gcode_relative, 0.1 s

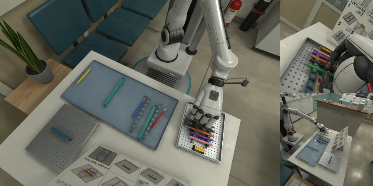R 536 345 17, 33 10 -94, 94 2 33, 0, tips 24 54 155, 26 79 157, 9 64 89, -14 60 80, -31 60 73. Base. Camera 853 142 682, -43 -18 -88, -45 89 4

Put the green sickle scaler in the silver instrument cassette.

G91 G1 X0.0 Y0.0 Z0.0 A0.0 B0.0 C0.0 S0.5
M100 (thumb) -0.1 -1.6 0.0
M100 (index) -1.1 1.5 0.0
